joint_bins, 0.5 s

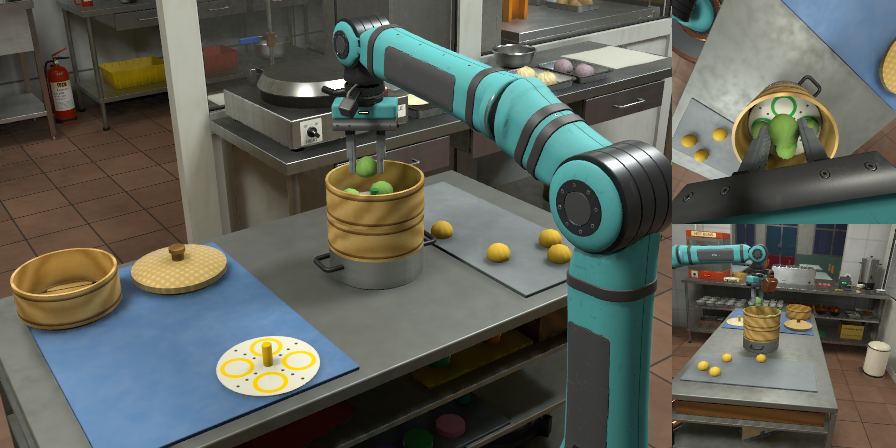R joints 5 -1 85 0 96 39, 635 -47 232, 0 0 -100, 69 73 0, 38. Base. Camera -434 774 736, 75 -52 -42, -59 -81 -4

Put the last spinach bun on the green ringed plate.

128 125 157 128 102 128 87 128 128 128
